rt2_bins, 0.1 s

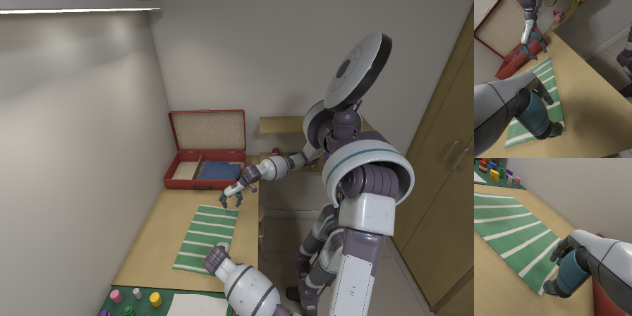R 489 -215 61, 10 1 -100, 98 15 9, 50, tips 22 23 153, 30 93 154, 6 93 154. L 491 164 61, 9 1 -100, -6 100 0, 31, tips 22 -23 153, 22 -94 154, 9 -55 92. Base. Camera 333 739 1056, 9 -82 -56, -100 -7 -6

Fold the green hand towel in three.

0 127 128 140 128 128 128 147 128 128 128 128 128 128 128 128 128 127 129 138 128 128 128 189 128 128 128 128 128 128 128 128 128 128 128 128
